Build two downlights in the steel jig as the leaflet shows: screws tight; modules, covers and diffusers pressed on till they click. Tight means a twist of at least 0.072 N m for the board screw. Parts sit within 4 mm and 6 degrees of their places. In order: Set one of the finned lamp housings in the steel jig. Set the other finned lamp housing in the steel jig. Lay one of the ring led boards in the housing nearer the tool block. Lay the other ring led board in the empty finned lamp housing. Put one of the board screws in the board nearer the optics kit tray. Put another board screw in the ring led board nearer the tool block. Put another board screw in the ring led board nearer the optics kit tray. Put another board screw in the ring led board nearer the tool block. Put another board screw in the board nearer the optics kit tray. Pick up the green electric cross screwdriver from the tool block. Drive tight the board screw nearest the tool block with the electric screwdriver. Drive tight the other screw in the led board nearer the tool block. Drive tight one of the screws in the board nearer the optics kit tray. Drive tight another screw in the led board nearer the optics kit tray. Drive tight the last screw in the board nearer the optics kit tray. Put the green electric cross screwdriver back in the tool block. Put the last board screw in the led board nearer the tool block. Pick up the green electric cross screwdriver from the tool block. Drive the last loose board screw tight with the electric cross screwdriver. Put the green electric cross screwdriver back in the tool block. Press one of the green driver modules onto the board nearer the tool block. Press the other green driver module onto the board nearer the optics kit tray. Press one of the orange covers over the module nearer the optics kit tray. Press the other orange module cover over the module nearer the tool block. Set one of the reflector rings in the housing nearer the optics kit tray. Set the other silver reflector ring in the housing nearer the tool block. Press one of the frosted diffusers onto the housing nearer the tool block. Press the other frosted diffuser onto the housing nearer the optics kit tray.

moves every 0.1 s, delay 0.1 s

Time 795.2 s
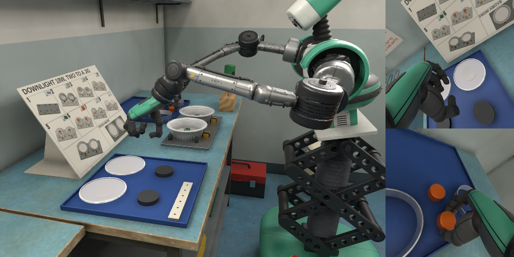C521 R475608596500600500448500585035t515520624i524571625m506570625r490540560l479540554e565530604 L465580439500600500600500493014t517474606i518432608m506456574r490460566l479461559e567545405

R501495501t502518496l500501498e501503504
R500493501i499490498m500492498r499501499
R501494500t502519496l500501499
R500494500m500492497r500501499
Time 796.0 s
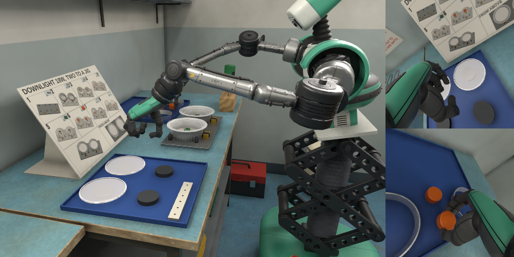C521 R475604596500600500448500585035t515521624i524571625m506570625r490542556l478542551e565530605 L465580439500600500600500493014t517474606i518432608m506456574r490460566l479461559e567545405

R501489494500498500500
R503478486500496500500
R507473472500492500500
R510473459500488500500
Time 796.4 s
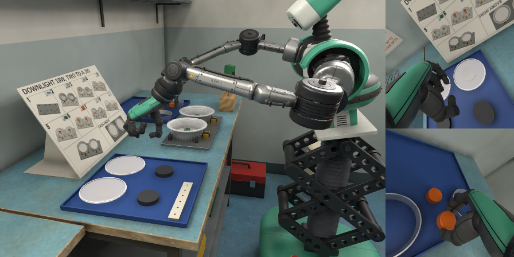C521 R476600594500600500445500584034t515521624i524570625m506570625r489542556l478542551e566527606 L465580439500600500600500493014t517474606i518432608m506456574r490460566l479461559e567545405

R511474451500486500500e502480494
R511476448500486500500e501481490
R511479447500485500500e499485488
R512483446500485500500e499487487
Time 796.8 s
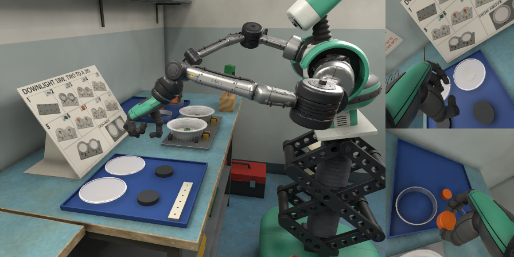C521 R480589575499600500431499572034t515521624i524570625m506570625r489542556l478542551e567520604 L465580439500600500600500493014t517474606i518432608m506456574r490460566l479461559e567545405

R513490445500485499500
R512495444500486499500
R512499444500486500500 L500499500
R513503444499486500500e494500479
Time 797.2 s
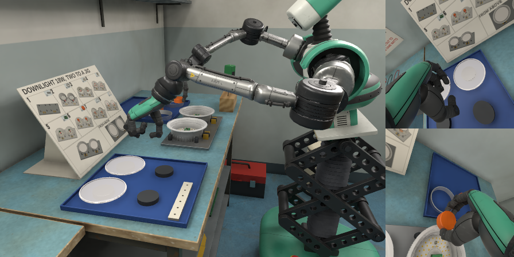C521 R485584552500600501417499556034t515521624i524570625m506570625r489542556l478542551e566516597 L465580439500600500600500493014t517474606i518432608m506456574r490460566l479461559e567545405

R513505444499485500500e494499476
R512507444500485500500
R512511446500486500500
R511512451500488500500e492518479
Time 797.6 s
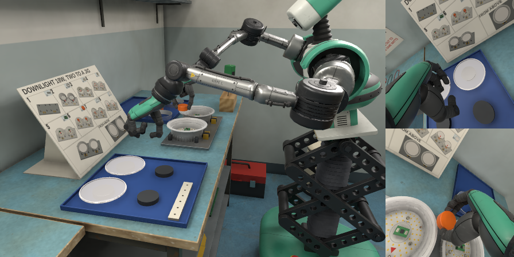C521 R491586528500600501407499537034t515521624i524570625m506570625r489542556l478542551e563517587 L465581439500600500600500493014t517474606i518432608m506456574r490460566l479461559e567545405

R509518465500491500500e492526488
R505520479499495500500e494526495
R502514491499497500500e496517498
hold
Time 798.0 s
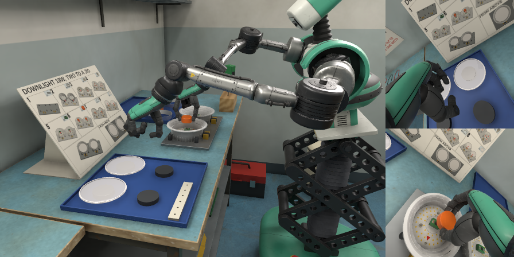C521 R495593513500600500403500524034t515521624i524570625m506570625r489542556l478542551e560526580 L465580439500600500600500493014t517474606i518432608m506456574r490460566l479461559e567545405

hold
hold
R501506500501501502500e499508501
R502513499502501503500e498515500
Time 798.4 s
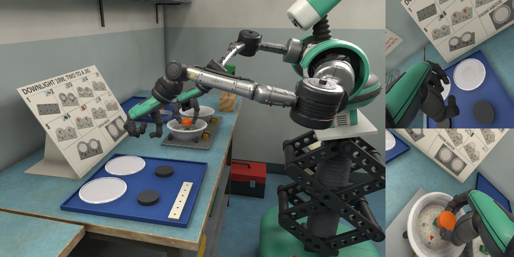C521 R495594512500600500403500523034t515521624i524570625m506570625r489542556l478542551e559527580 L465580439500600500600500493014t517474606i518432608m506456574r490460566l479461559e567545405

R502516499502500503500e498517501
R501514499e498515500
R500512500e499514501
R500508500e499511501
